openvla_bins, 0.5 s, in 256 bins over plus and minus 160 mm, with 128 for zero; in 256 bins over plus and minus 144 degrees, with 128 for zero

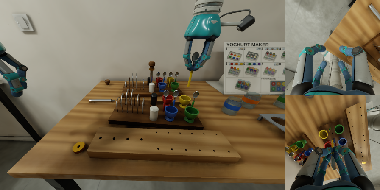R 159 -90 308, 1 86 51, -93 19 -31, 1, tips 0 -8 123, 8 0 123, 0 7 124, -7 0 123. L -315 -9 222, 1 86 51, 15 -50 85, 49, tips 0 31 123, 31 0 123, 0 -31 123, -32 0 123. Base. Head 0 30. Camera 283, 0 -86 -50

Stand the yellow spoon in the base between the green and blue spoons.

129 167 151 128 128 128 0 128 128 128 128 128 128 128 128 128 128 128 128 128 128 128 128 128 128 100 128 128 128 128 128 128 128 128 128 128 128 128 128 128 128 128 128
